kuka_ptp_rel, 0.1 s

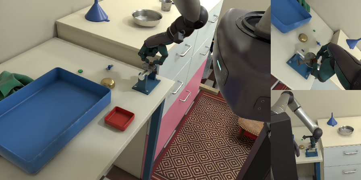R joints 33 85 -42 104 -50 -73 33, 299 -353 868, 5 -1 -100, 99 -16 5, 5, tips 17 33 106, 18 61 109, 6 44 65, -10 41 58, -21 41 52. Torso joints 884. Camera 247 475 1373, 10 -79 -61, -98 -18 7

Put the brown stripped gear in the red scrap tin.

PTP_REL {A1 -0.05, A2 -0.20, A3 -0.10, A4 0.15, A5 -0.14, A6 -0.03, A7 0.07}
GRIP(0.0)
